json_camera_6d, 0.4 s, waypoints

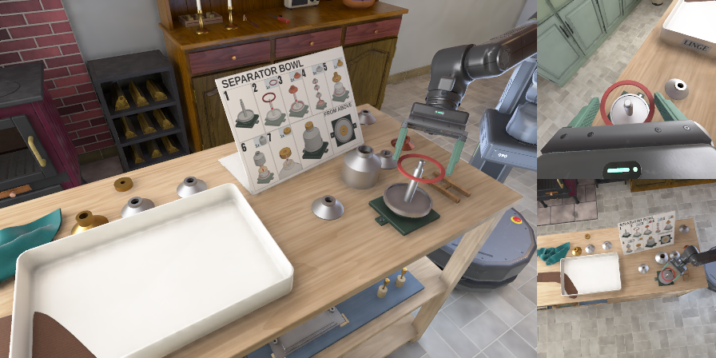R 334 -36 697, -32 95 -2, -89 -29 35, 98. Base. Camera 574, 0 -77 -64
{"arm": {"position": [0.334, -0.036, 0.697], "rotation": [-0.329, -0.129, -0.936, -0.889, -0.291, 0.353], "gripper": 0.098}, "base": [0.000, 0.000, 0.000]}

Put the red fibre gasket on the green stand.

{"arm": {"position": [0.335, 0.007, 0.733], "rotation": [-0.328, -0.130, -0.936, -0.889, -0.291, 0.353], "gripper": 0.090}, "base": [0.000, 0.000, 0.000]}
